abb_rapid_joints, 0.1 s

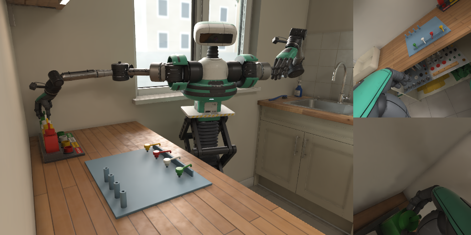R joints 93 116 -93 56 56 -77 78, 13 -883 130, 0 -1 -100, -67 -74 0, 35, tips 15 23 124, 24 72 125, 6 73 125, -10 43 56, -22 41 51. L joints 106 91 -63 129 127 -84 -15, 299 235 337, 0 0 -100, -46 89 0, 96, tips 15 12 123, 21 -106 124, 4 -106 125, -13 -107 122, -28 -104 102. Torso joints 300. Base. Camera 1295 -510 438, -94 23 -26, 24 97 0
T_ROB_R: MoveAbsJ [92.8,115.7,-93.1,56.4,56.4,-76.8,78.3], vmax, fine, tool0;
T_ROB_R: g_MoveTo 34.6;
T_ROB_R: Set_thumb [15.0,22.8,124.3];
T_ROB_R: Set_index [24.2,71.9,124.9];
T_ROB_R: Set_middle [6.5,73.0,125.0];
T_ROB_R: Set_ring [-9.9,43.4,55.6];
T_ROB_R: Set_little [-22.0,41.3,50.8];
T_ROB_L: MoveAbsJ [106.4,91.2,-63.4,128.9,127.4,-83.9,-15.3], vmax, fine, tool0;
T_ROB_L: g_MoveTo 96.0;
T_ROB_L: Set_thumb [15.1,12.0,123.1];
T_ROB_L: Set_index [21.1,-105.7,124.2];
T_ROB_L: Set_middle [4.0,-106.2,125.3];
T_ROB_L: Set_ring [-12.5,-106.9,121.5];
T_ROB_L: Set_little [-28.1,-104.4,102.2];
Set_torso [300.4];
Set_base [0.0,0.0,0.0];

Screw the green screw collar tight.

T_ROB_R: MoveAbsJ [95.2,124.2,-92.9,64.2,60.4,-64.3,55.9], vmax, fine, tool0;
T_ROB_R: g_MoveTo 39.7;
T_ROB_R: Set_thumb [15.0,19.8,124.3];
T_ROB_R: Set_index [24.2,74.9,124.9];
T_ROB_R: Set_middle [6.5,76.0,125.0];
T_ROB_R: Set_ring [-10.0,42.8,55.7];
T_ROB_R: Set_little [-21.6,41.3,50.8];
T_ROB_L: MoveAbsJ [106.5,91.1,-63.3,128.8,127.5,-84.0,-15.2], vmax, fine, tool0;
Set_base [0.0,-0.1,0.0];
